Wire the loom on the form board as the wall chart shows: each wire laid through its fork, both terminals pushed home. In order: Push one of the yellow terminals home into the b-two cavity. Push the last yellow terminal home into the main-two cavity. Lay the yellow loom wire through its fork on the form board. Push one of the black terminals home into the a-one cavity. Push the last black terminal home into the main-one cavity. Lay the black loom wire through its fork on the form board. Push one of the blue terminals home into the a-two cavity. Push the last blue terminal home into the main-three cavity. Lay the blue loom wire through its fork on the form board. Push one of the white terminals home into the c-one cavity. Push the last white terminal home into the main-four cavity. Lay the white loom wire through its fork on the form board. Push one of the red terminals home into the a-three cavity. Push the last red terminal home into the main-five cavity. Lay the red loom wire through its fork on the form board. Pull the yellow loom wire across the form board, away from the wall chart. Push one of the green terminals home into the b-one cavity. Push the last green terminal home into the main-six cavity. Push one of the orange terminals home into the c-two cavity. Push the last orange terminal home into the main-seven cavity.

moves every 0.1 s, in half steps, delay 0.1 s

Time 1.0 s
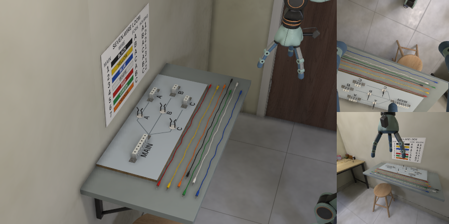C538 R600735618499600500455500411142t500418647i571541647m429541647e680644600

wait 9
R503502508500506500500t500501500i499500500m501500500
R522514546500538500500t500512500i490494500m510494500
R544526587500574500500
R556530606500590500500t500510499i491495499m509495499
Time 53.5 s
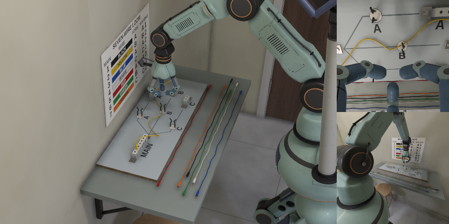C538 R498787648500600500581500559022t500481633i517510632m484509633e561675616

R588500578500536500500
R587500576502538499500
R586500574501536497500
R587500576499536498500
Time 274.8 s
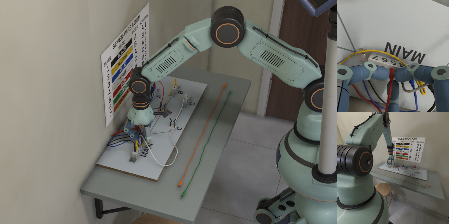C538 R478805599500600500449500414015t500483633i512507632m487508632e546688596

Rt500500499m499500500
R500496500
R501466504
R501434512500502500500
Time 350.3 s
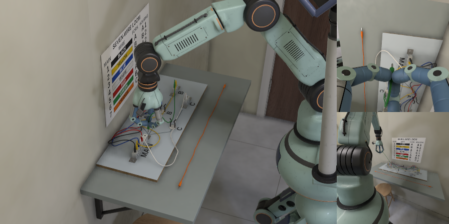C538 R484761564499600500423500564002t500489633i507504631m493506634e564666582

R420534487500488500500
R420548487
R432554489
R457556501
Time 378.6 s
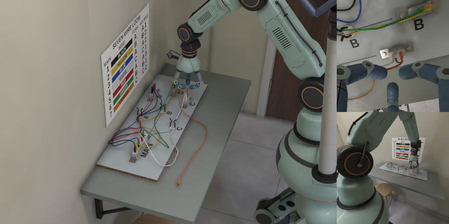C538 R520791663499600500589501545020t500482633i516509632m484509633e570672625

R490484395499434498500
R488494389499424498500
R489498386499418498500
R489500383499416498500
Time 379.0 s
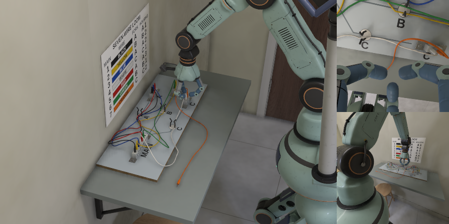C538 R518787640500600501555500583020t500482633i516509632m484509633e573664613

R488502384497416500500
R489500386498418501500
R490500385498418501500
R489500383497416500500
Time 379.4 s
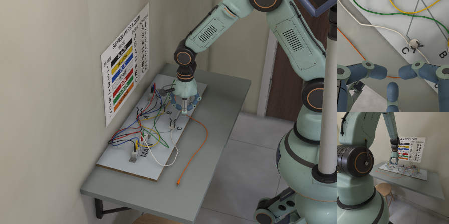C538 R516787614500600501495499600020t500482633i516509632m484509633e573661602

R487502384499416498500
R490502388499418498500
R490502388497420500500
R490504388497422500500
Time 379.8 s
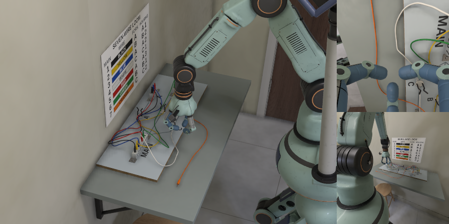C538 R514787588500600501435499576020t500482633i516509632m484509633e572660592

R489510390497424500500
R490530402497440500500
R492556418497462500500
R492580432498480501500
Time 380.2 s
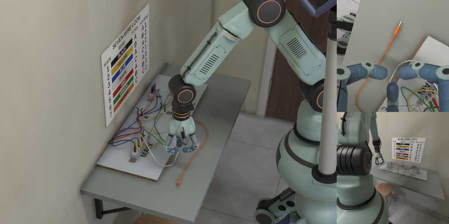C538 R512792566500600501407500536020t500482633i516509632m484509633e568663582

R494588446
R497558468
hold
hold
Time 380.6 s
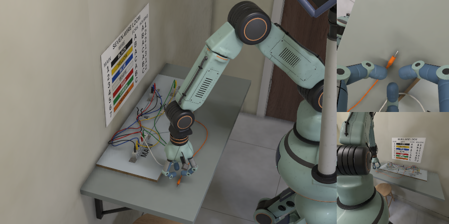C538 R511806556500600501405500530020t500482633i516509632m484509633e558673575

hold
hold
hold
R501526502
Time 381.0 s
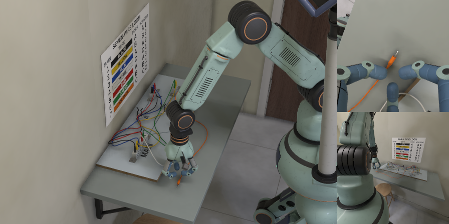C538 R511806556499600500405499530020t500482633i516509632m484509633e558673575

R501548502
R500546500
R500534500500502500500
R501526502
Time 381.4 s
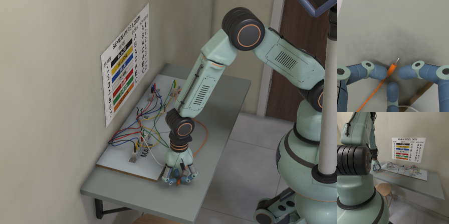C538 R511815556500600500405500531020t500482633i516509632m484509633e554678574

R500520500500500500500
R500510500
hold
Ri500500501
Rt500499501
Rt500504501i496498501m504498501
Rt500504500m504498500
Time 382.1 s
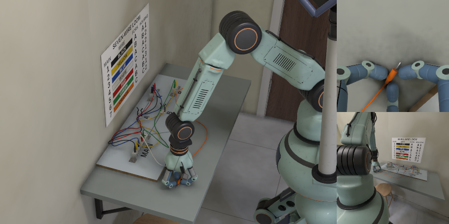C538 R511818556500600500405500531020t500483632i515509632m484509632e552680573

Rt500504500i496498500m504498500
Rt500504500i496498500m505498500
Rt500499500i498499500m504498500
Ri501500500m504498500
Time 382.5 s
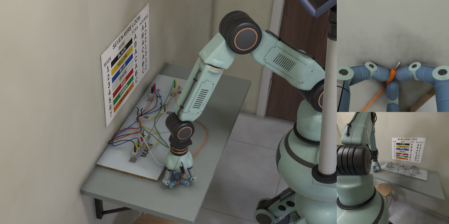C538 R511818556500600500405500531010t500487632i511507632m489507632e552680573

Rm504497500
Rm504497500
Rt500502499i498499499m501499499
Rt500504498i495497497m502498497
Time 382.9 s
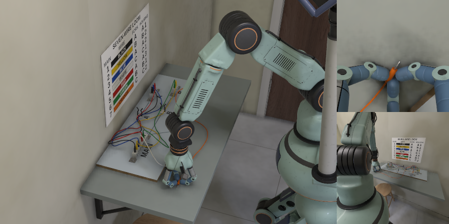C538 R511818556500600500405500531008t500485632i512507632m493505632e552680573

Rt500506497i492496496m504497496
R500488500500506497500i494496497
R498474501502518496500i496496498
R494474502506538491500
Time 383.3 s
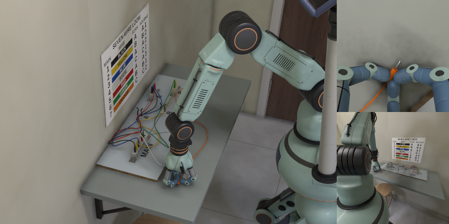C538 R511817556501600500406500533004t500487631i507506631m493505631e552680573

R492482506510558486500m505496496
R489490508512574482500
R487494509513582481500
R489494508519582482500
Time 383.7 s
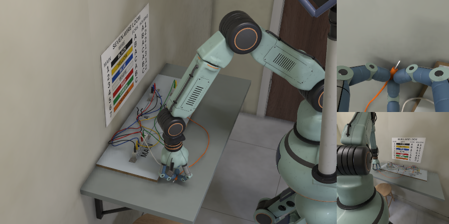C538 R510812558511599504427505569004t500487631i507506631m493505631e551681574

R490494510523582481500
R490496510527582483500t500505498i498495497m504495496
R487496509530580484500
R487498509529572485500
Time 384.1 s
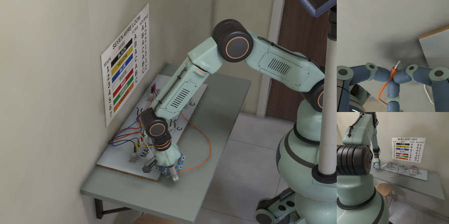C538 R508811560529595508483497598004t500487631i507506631m494505632e546688573

R489506508524558488500
R487516506514536492500
R485522506507518495500
R483514507
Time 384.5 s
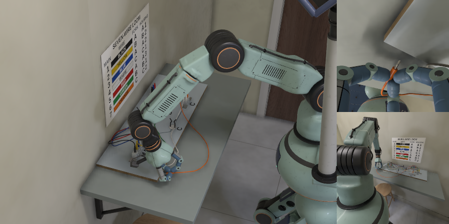C538 R505812561541591508525480595004t500487632i507505631m494505632e541697574

R482504505501502502500
R482496503499500506500i495496496m506496495
R480492499496496512500
R480490499494494523500
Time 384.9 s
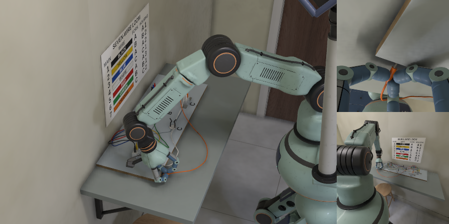C538 R502814562541591508528479594004t500487632i507506631m493505632e540700574

R484490501494492533500
R489488505493490539500
R491488509490488538500
R489488512491488533500
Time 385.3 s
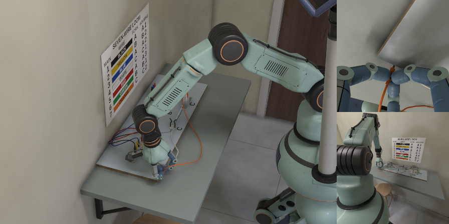C538 R498812563519598505526490596003t500487632i506503630m493506632e545689576

R488486511493492525500i497499498m506495496
R492466506496496515500t500504498i498500499m504495497
R497448502499498506500
R500462500
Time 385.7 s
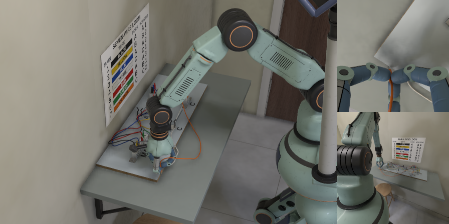C538 R495807564500600500521500598003t500488632i506503630m493506632e551680579

Rt500504498
R500500500
hold
R500492500
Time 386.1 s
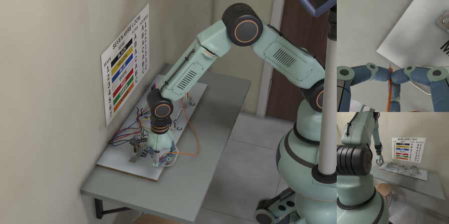C538 R495802564500600500521500598003t500488633i506503630m493506632e553677579

R499456498500496500500
R497420495500490500500
R494416485499472498500
R488430476499452498500t500505497i497499498m506494496
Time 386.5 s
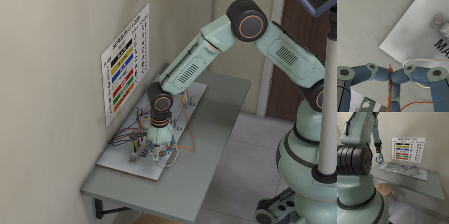C538 R495793564499600500517500599003t500488633i506503630m493506632e558673580

R484444467500434500500m506494495
R483456461500422500500t500506496i496498497m507493494
R480458458499418498500
R479458459499418498500
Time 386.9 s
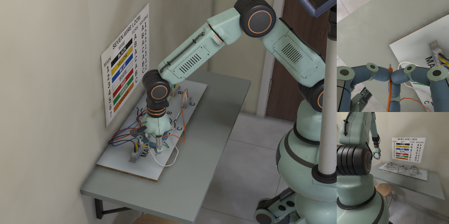C538 R492780557499600500470500595003t500488633i506503630m493506633e561669578

R473462461499424498500
R464470462500436500500
R448482463500458500500
R438490470500478500500
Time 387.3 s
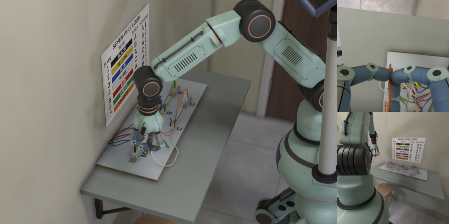C538 R486771548500600500423500564003t500488633i506503630m494506633e559672574

R459496483500490500500
hold
R500500500
hold
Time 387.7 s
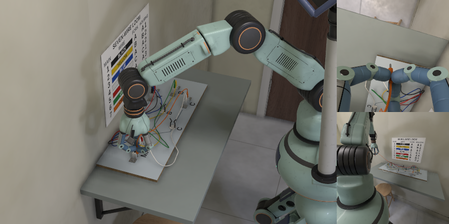C538 R477770544500600501417500556003t500488633i506503630m494506633e554678571

hold
hold
hold
hold
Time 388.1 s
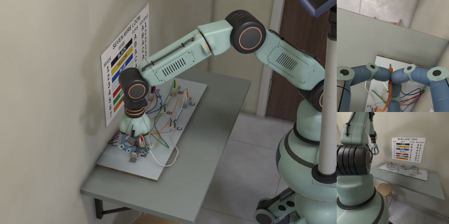C538 R477770544500600500417500556003t500488633i506503630m494506633e554678571

hold
hold
hold
hold
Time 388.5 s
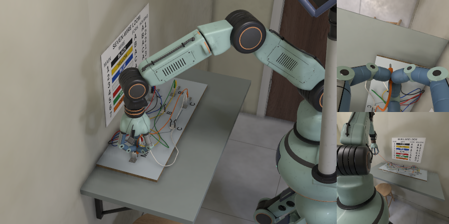C538 R477770544500600500417500556003t500488633i506503630m494506633e554678571

hold
hold
R496500491
R493502483
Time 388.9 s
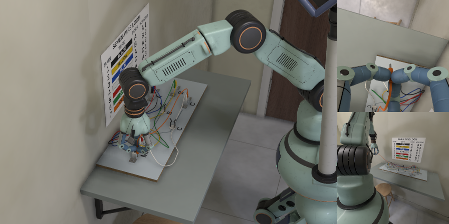C538 R477770544500600500417500556003t500488633i506503630m494506633e554678571

R496508481
R500512483
R504518485498500501500
R508524487
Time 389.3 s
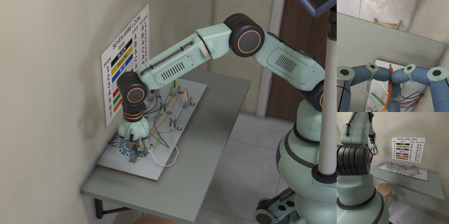C538 R476772540500600501417500556003t500488633i506503630m494506633e553680569

R509526489
R508524490
R505514494
hold
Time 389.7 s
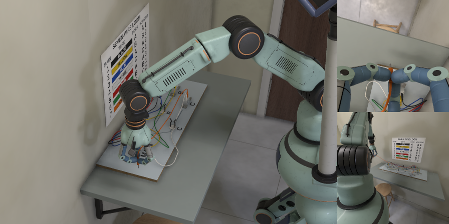C538 R478777538500600500417500556003t500488633i506503630m494506633e552681568

hold
hold
hold
R511508495509500496500
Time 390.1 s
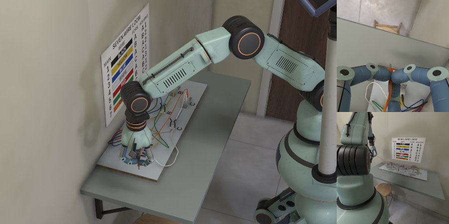C538 R479777537500600500417500556003t500488633i506503630m494506633e553681567

R520518491517500493500
R519524489518500495500
R516526491514500495500
R511528495508500497500
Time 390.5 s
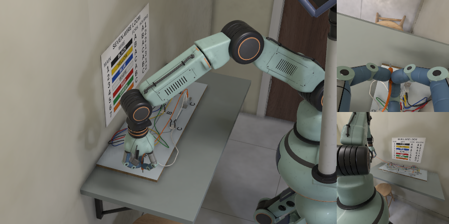C538 R482781536503600509417497556003t500488633i506503630m494506633e552684564

R504530499
R503532498502500499500
R503532498
R502518499
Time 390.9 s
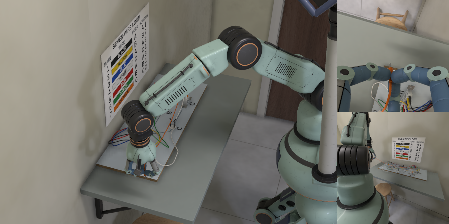C538 R484787535505599513417497556003t500488633i506503630m494506633e550687561

R500506500
hold
hold
R500514503
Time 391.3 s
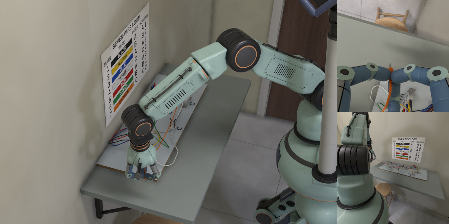C538 R484790535505599513417497556003t500488633i506503630m494506633e549688561

R501526504
R501526509
R503520515
R505510521
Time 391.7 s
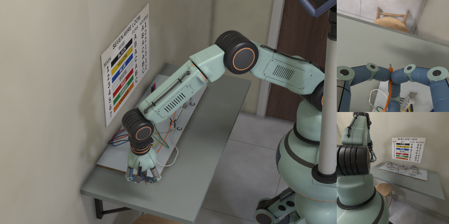C538 R484795537505599513417497556003t500488633i506503630m494506633e548690561

R506502525
R507500527
R507500524
R503500515
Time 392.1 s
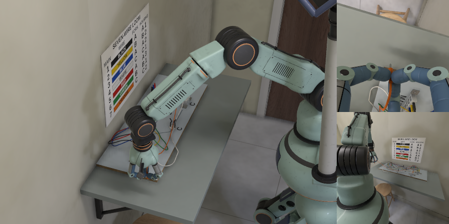C538 R485795542505599513417497556003t500488633i506503630m494506633e549688564

hold
hold
R502500499
R502496506498500501500
R505478531492500503500
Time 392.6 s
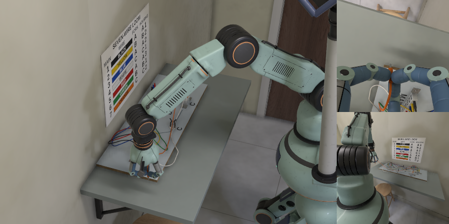C538 R486795543505599513417497556003t500488633i506503630m494506633e549687565

R508460558486502505500
R512454570485506506500
R512458570487514506500
R508470568491534504500
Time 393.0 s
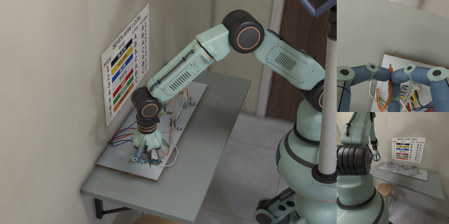C538 R487788554501600505418499557003t500488633i506503630m494506633e554677574

R505480567494554502500
R505492567498570501500
R505498567500582500500
R504500565500586500500
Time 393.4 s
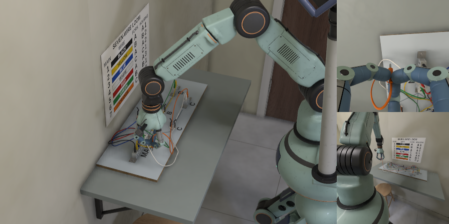C538 R489784569499600499446500584003t500488633i506503630m494506633e559671583

R505500567501586502500
R505500567501586502500
R504500565500586500500
R504500565500586500500
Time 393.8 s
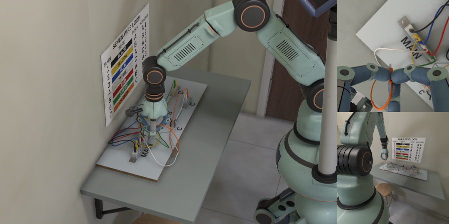C538 R490784584498600499510501600003t500488633i506503630m494506633e560670589

R504500565501586502500
R503502564501582502500
R498506560502576499500
R484518550502558499500
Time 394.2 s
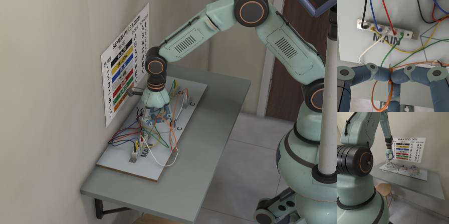C538 R490784598497600500568502573003t500488633i506503630m494506633e561669595

R470530541501536502500
R459540529501518502500
R453544520
R469530512
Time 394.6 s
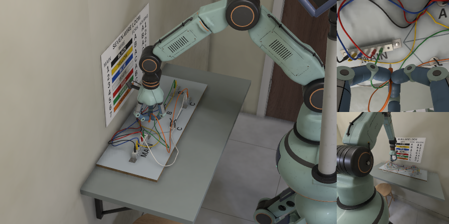C538 R484790607498600501588502548003t500488633i506503630m494506633e555676599

hold
hold
hold
hold
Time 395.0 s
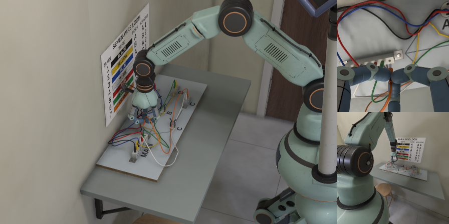C538 R480793609498600501588502548003t500488633i506503630m494506633e552681600

R499518496
R503536493
R507538493
R509530491
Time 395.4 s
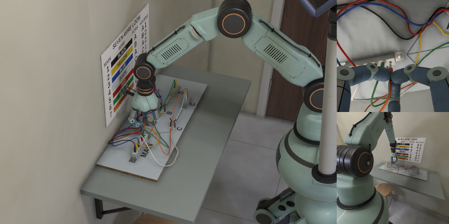C538 R480798608498600501588502548003t500488633i506503630m494506633e550682600

R510522493
R505516497
R498510501
R494508502
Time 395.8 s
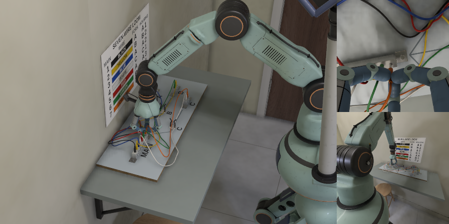C538 R482803607497600501587502548003t500488632i506503630m493506633e549684600

R494508502
hold
hold
hold
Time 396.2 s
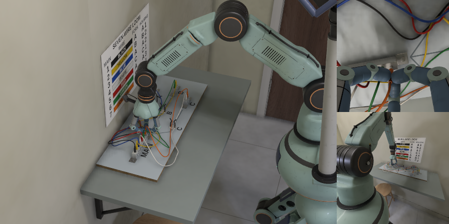C538 R481803607497600501587502548003t500488632i506503630m493506632e548685600

R497506502
R494508502
R496512501
R498512501
